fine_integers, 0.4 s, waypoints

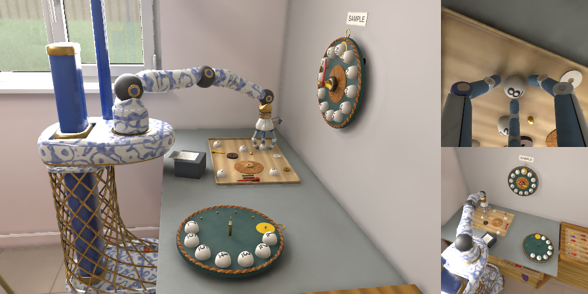R 671 218 23, 3 1 -100, -17 -99 -1, 53, tips 0 -35 146, 30 17 147, -30 17 146. Base. Camera 259 -1326 660, 11 92 -38, 99 -11 3
67124,21811,2319,-31196,2687,-445,5304,0,-3502,14632,2964,1726,14664,-2974,1696,14610,0,0,0

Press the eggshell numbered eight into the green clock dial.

67133,21801,2329,-31198,2686,-450,3914,0,-2776,14629,2173,1313,14665,-2455,1358,14608,2,10,1
